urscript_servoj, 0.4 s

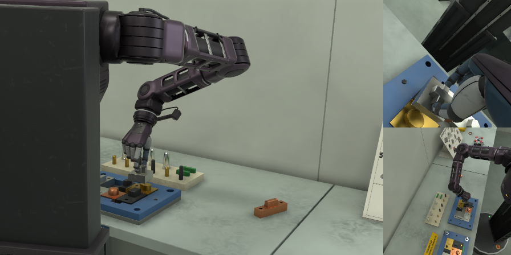R joints 80 38 -114 106 112 -71 -109, 319 -110 930, 0 -1 -100, -97 23 0, 16, tips 13 19 104, 13 58 105, 5 37 53, -8 35 48, -18 35 43. Torso joints 778. Base. Camera -949 -392 1371, 96 11 -25, 13 -99 3
servoj([1.3982, 0.6572, -1.9970, 1.8415, 1.9537, -1.2414, -1.8958])
rq_move(206)
set_thumb([0.013, 0.019, 0.104])
set_index([0.013, 0.058, 0.105])
set_middle([0.005, 0.037, 0.053])
set_ring([-0.008, 0.035, 0.048])
set_little([-0.018, 0.035, 0.043])
set_torso([0.778])
set_base([0.000, 0.000, 0.0000])

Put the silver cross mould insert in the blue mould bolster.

servoj([1.3694, 0.4269, -1.9120, 1.5347, 2.0759, -1.2387, -1.8467])
rq_move(255)
set_thumb([0.015, 0.041, 0.098])
set_index([0.016, 0.038, 0.098])
set_ring([-0.009, 0.035, 0.048])
set_little([-0.018, 0.034, 0.043])
set_torso([0.779])
set_base([0.000, 0.000, 0.0001])
